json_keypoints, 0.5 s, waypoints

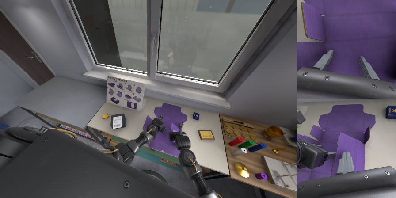R 501 -40 110, 61 21 -76, 36 -93 4, 0. L 526 75 17, 32 -8 -95, -25 -97 0, 75. Base. Camera 118 29 864, 62 24 -74, 36 -93 0
{"right": {"points": [427.1, -64.9, 201.1, 496.9, -30.5, 109.1, 504.2, -49.1, 109.9]}, "left": {"points": [488.0, 84.9, 130.5, 514.3, 29.2, 17.1, 537.8, 121.1, 17.1]}, "base": [0.0, 0.0, 0.000]}

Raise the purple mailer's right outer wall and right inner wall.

{"right": {"points": [401.8, -166.3, 215.0, 476.5, -144.8, 123.0, 480.4, -165.2, 123.8]}, "left": {"points": [486.7, 86.3, 114.2, 511.0, 30.9, 0.3, 534.3, 122.8, 0.0]}}
